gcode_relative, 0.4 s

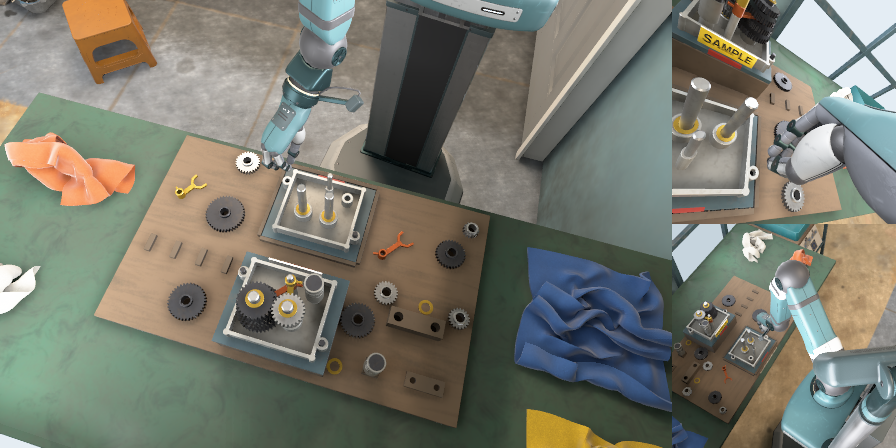R 476 -158 131, 0 1 -100, 92 -39 0, 0, tips 16 38 124, 23 51 125, 6 55 125. Base. Camera 864 81 858, -38 -13 -92, -38 93 3

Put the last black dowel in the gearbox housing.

G91 G1 X-1.9 Y-2.7 Z-32.1 A-0.2 B-0.1 C-0.2 S0.0
M100 (thumb) -1.4 -2.5 1.0
